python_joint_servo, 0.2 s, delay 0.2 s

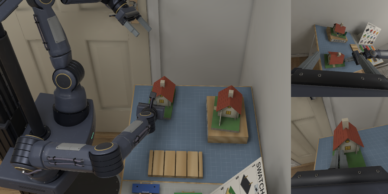R joints 0 69 42 96 7 15 99, 417 224 873, -7 87 -48, 100 4 -6, 2. L joints 2 -16 -52 106 40 70 106, 333 433 1094, 76 -43 -48, -22 -87 43, 110. Torso joints 456. Base. Camera 697 -864 2136, -19 65 -74, 97 22 -6
right.servo_j([0.005, 1.200, 0.737, 1.667, 0.123, 0.254, 1.727])
right.gripper.move(0.002)
left.servo_j([0.029, -0.275, -0.909, 1.841, 0.705, 1.223, 1.848])
left.gripper.move(0.110)
torso.move(0.456)
base.move(0.000, 0.000, 0.000)

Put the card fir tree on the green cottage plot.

right.servo_j([0.014, 1.212, 0.743, 1.659, 0.119, 0.255, 1.715])
right.gripper.move(0.000)
